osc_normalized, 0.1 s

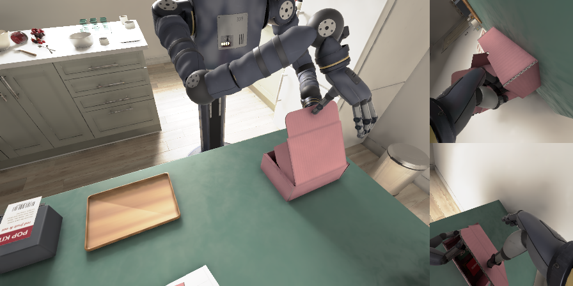R 606 77 1098, 0 0 -100, 89 46 0, 96, tips 15 -12 123, 21 105 124, 4 106 126, -12 107 122, -28 103 103. L 568 145 961, 99 10 -9, -9 99 12, 4, tips 15 -36 125, 21 -56 126, 4 -54 126, -13 -52 122, -27 -52 109. Base. Camera 877 -373 1419, -67 26 -70, 37 93 0

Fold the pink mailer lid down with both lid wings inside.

[0.000, 0.000, 0.000, 0.000, 0.000, 0.000, -1.00, 0.006, -0.005, 0.000, 0.000, 0.000, 0.000, 0.000, 0.000, 0.000, 0.000, 0.000, 0.000, 0.000, 0.000, 0.000, 0.000, 0.000, 0.000, 0.000, 0.000, 0.000, 0.56, -0.001, 0.060, -0.007, 0.000, -0.044, -0.006, 0.000, -0.051, -0.006, 0.000, -0.070, 0.000, 0.000, -0.072, 0.000, 0.000, 0.000, 0.000]
